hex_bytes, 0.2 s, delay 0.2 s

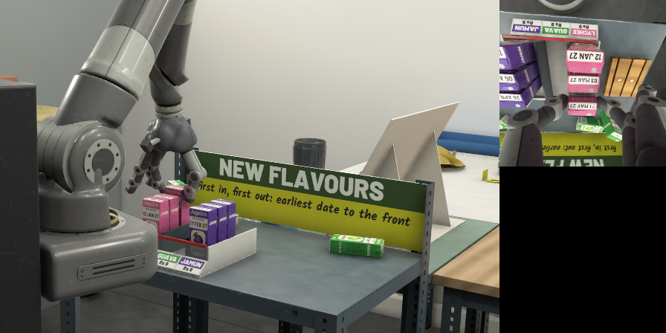R -154 422 1809, 7 98 18, -85 -4 53, 44, tips 0 -36 176, 30 104 173, 0 31 178, -30 95 176. Base. Camera 560, 1 20 98, 100 -3 0

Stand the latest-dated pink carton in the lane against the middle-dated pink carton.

816800823800800800CEE800800800800800800800800800800800800800800800
